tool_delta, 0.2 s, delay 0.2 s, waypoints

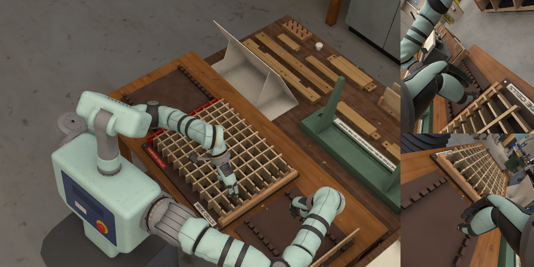R 318 1498 834, 7 99 -10, -60 12 79, 12, tips 13 27 104, 18 52 106, 4 52 106. L 80 1433 897, 0 100 0, -60 0 80, 20, tips 12 -23 105, 18 -55 105, 4 -56 105. Base. Camera 1585, 0 78 62, 100 0 0

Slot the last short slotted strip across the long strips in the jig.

R500449506499500500499t500500500i500500500m499499500 L500500500501500500500t500500500i500500500m500500500 B500500501
